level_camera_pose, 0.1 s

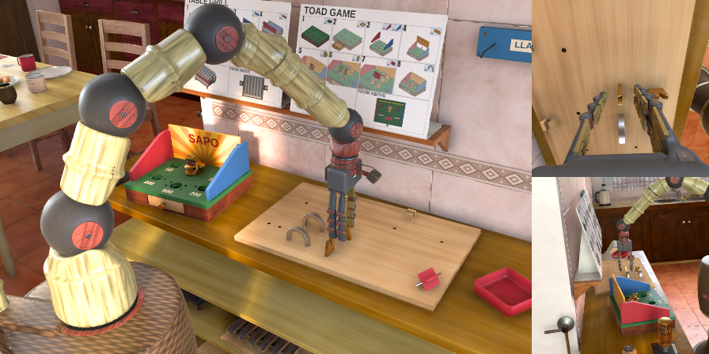R 156 777 1208, 0 100 0, -57 0 -82, 56. Base. Camera 829, -3 46 89, 100 6 0
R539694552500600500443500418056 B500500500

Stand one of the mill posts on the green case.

R539696552500600500443500418033
